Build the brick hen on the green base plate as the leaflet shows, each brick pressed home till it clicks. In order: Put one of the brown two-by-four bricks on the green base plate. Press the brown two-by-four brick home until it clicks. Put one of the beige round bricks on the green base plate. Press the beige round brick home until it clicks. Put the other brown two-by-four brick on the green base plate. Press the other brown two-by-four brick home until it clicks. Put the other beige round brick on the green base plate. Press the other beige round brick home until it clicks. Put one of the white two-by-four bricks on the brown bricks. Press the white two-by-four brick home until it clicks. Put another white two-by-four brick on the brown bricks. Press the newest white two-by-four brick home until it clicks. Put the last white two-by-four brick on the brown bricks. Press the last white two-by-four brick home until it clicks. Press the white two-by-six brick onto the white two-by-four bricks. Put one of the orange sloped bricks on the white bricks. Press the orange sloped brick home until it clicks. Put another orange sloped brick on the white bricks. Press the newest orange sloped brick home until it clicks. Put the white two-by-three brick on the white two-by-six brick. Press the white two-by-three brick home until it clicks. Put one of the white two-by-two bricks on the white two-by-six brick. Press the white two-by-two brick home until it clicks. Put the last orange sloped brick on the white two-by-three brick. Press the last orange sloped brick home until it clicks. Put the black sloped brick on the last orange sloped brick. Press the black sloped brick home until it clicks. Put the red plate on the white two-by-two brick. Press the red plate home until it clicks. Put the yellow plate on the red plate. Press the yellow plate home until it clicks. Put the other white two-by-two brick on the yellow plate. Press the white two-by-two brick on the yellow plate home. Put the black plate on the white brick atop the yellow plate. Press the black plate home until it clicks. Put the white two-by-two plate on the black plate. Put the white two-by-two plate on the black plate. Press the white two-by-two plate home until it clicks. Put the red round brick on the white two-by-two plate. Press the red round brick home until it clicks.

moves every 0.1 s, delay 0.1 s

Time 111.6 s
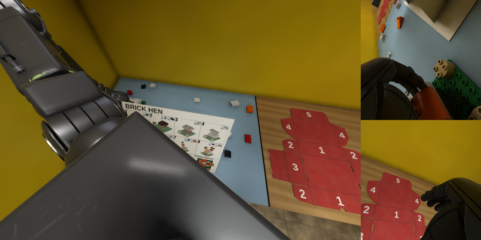C561 R633559258500600500566500575081t513490603i518589604m503590605r489590602l476588586e603516166 L429648357505594533402499519043t514492605i520436605m506436605r492464547l482465542e415535329 E540561

hold
hold
hold
hold
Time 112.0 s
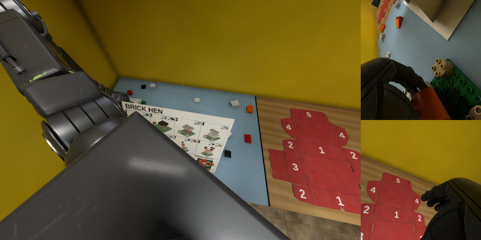C561 R633559258500600500566500575081t513490603i518589604m503590605r489590602l476588586e603516166 L429649357505594533402499519043t514492605i520436605m506436605r492464547l482465542e415536329 E540561

hold
L500499499t500493500i500503500m500503500
Lt501500500i500500501m500501500
L500498499t500501500i500499500m500499500
L500495499t500501500i500498500m500498500
L500483499t500502500i500498499m500497500
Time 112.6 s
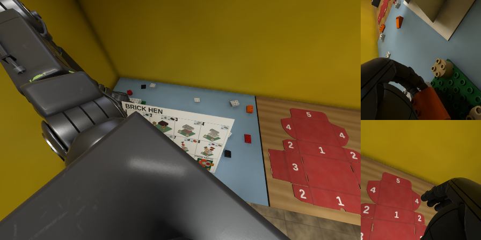C561 R633559258500600500566500575081t513490603i518589604m503590605r489590602l476588586e603516166 L429648357505594533402499519046t514494605i520435606m506435605r492464547l482465542e415536329 E540561

L501472499499500500500t500502500i500497500m500497500
L507473500495500501500t499505500i500491500m500492500r500501503l500502502e521475510
L515483501490500501500t499502500m500492500l500502504e537483524
L522493502485500502500t499500500r500502506l500501503e561495541
